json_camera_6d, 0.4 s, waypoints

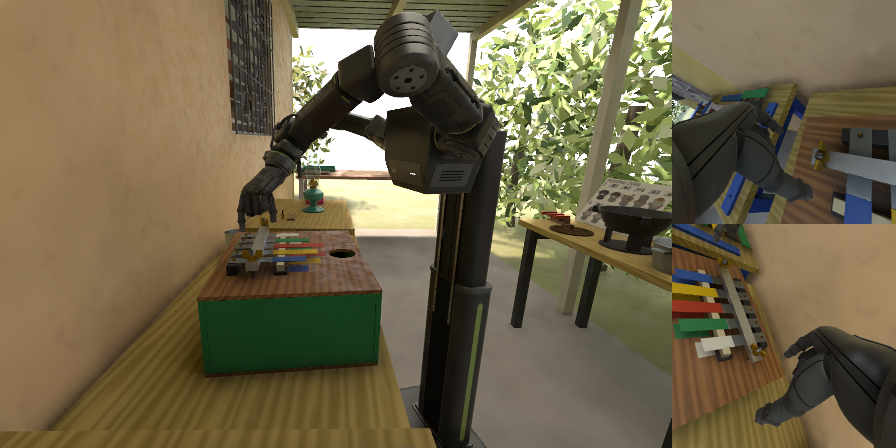R -152 -157 1047, -2 97 25, -74 16 -66, 48, tips 13 -2 105, 12 81 106, 6 36 62, -8 34 55, -18 33 50. L -166 -6 690, -2 97 25, 61 -19 77, 48, tips 13 2 105, 12 -81 105, 6 -36 63, -8 -34 55, -18 -33 50. Base. Camera 1318, 2 -97 -25
{"right": {"position": [-0.152, -0.157, 1.047], "rotation": [0.678, 0.195, -0.709, -0.735, 0.158, -0.659], "gripper": 0.048, "thumb": [0.013, -0.002, 0.105], "index": [0.012, 0.081, 0.106], "middle": [0.006, 0.036, 0.062], "ring": [-0.008, 0.034, 0.055], "little": [-0.018, 0.033, 0.050]}, "left": {"position": [-0.166, -0.006, 0.690], "rotation": [-0.792, -0.170, 0.587, 0.611, -0.188, 0.769], "gripper": 0.048, "thumb": [0.013, 0.002, 0.105], "index": [0.012, -0.081, 0.105], "middle": [0.006, -0.036, 0.063], "ring": [-0.008, -0.034, 0.055], "little": [-0.018, -0.033, 0.050]}, "base": [0.000, 0.000, 0.000]}

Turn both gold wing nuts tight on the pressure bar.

{"right": {"position": [-0.150, -0.157, 1.046], "rotation": [0.677, 0.198, -0.708, -0.735, 0.158, -0.659], "gripper": 0.048, "thumb": [0.013, -0.002, 0.105], "index": [0.013, 0.081, 0.106], "middle": [0.006, 0.036, 0.063], "ring": [-0.008, 0.034, 0.055], "little": [-0.017, 0.033, 0.050]}, "left": {"position": [-0.089, -0.048, 0.655], "rotation": [-0.590, -0.216, 0.778, 0.808, -0.134, 0.574], "gripper": 0.047, "thumb": [0.013, 0.002, 0.105], "index": [0.012, -0.081, 0.105], "middle": [0.006, -0.036, 0.062], "ring": [-0.008, -0.034, 0.055], "little": [-0.018, -0.033, 0.050]}, "base": [0.000, 0.000, 0.000]}
